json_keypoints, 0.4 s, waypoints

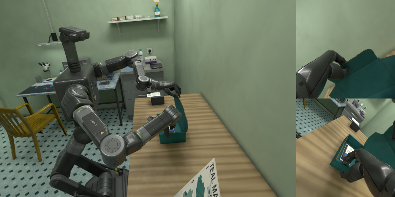R 448 -239 936, 1 2 -100, 14 99 2, 24, tips 15 27 124, 24 65 125, 6 67 125, -10 40 66, -22 39 60. L 554 -113 1101, 59 -8 -80, -79 11 -60, 0, tips 15 -41 124, 25 -53 126, 6 -53 125, -10 -41 57, -22 -41 52. Base. Camera 255 -999 1548, 12 89 -44, 98 -17 -8
{"right": {"points": [446.5, -242.2, 1055.9, 444.7, -261.3, 935.4, 450.8, -217.6, 936.5], "thumb": [15.2, 27.3, 124.4], "index": [23.6, 65.5, 125.2], "middle": [6.3, 67.3, 125.3], "ring": [-10.0, 40.3, 65.8], "little": [-21.6, 38.8, 59.9]}, "left": {"points": [482.6, -102.9, 1197.0, 546.0, -111.9, 1095.0, 561.8, -114.2, 1107.0], "thumb": [15.1, -41.2, 124.4], "index": [24.5, -52.8, 126.2], "middle": [6.2, -53.0, 125.0], "ring": [-9.7, -41.2, 57.1], "little": [-21.7, -41.1, 51.6]}, "base": [0.0, 0.0, 0.000]}

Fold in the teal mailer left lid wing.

{"right": {"points": [446.2, -240.8, 1042.8, 442.9, -265.4, 922.8, 449.8, -215.8, 922.9], "thumb": [15.1, 26.6, 123.9], "index": [23.8, 77.0, 127.2], "middle": [6.5, 68.9, 126.8], "ring": [-10.1, 40.4, 66.3], "little": [-21.4, 38.8, 60.0]}, "left": {"points": [446.1, -98.2, 1162.6, 537.1, -110.8, 1084.8, 548.6, -112.5, 1101.1], "thumb": [21.2, -81.6, 99.3], "index": [17.4, -29.5, 114.3], "middle": [4.4, -35.0, 113.5], "ring": [-10.6, -42.4, 55.9], "little": [-21.5, -41.4, 50.7]}, "base": [0.0, 0.0, 0.001]}
